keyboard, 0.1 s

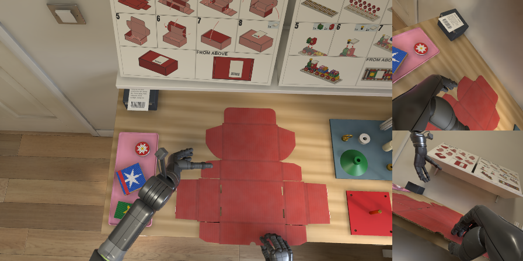R 221 1149 10, -28 68 68, 2 -70 71, 16, tips 15 24 124, 21 53 126, 4 57 125, -12 58 121, -28 55 110. L 2 989 256, 85 42 31, 52 -65 -55, 96, tips 15 12 123, 21 -104 125, 4 -106 125, -13 -107 122, -28 -104 102. Base. Camera 1163, -1 94 33, 100 1 0

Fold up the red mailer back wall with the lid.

R> a1 r13 w2 x16 thumb 1 12 -5 index -1 -6 -4 middle 0 -3 -2 ring 0 1 -1 L> a5 f6 w8 k2 q1 l3
